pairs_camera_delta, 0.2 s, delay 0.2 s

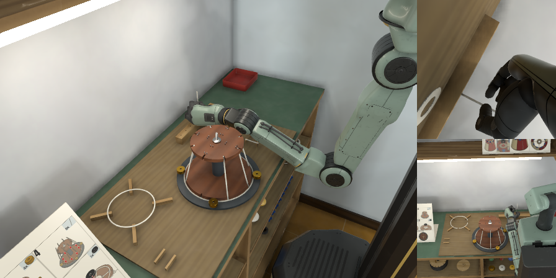R -41 -124 1240, -23 -45 86, -97 19 -16, 5, tips 22 39 129, 24 74 131, 8 53 90, -14 49 79. Base. Camera 779, -5 -77 -63

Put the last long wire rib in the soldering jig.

position x=-4 y=-9 z=+11 rotation rx=+0.4 ry=-0.1 rz=-0.3 grip=+1 thumb thumb_x=+0 thumb_y=+0 thumb_z=+0 index index_x=+0 index_y=+0 index_z=+0 middle middle_x=+0 middle_y=+0 middle_z=+0 ring ring_x=+0 ring_y=+0 ring_z=+0 | base forward=+0 left=+0 turn_left=+0.0
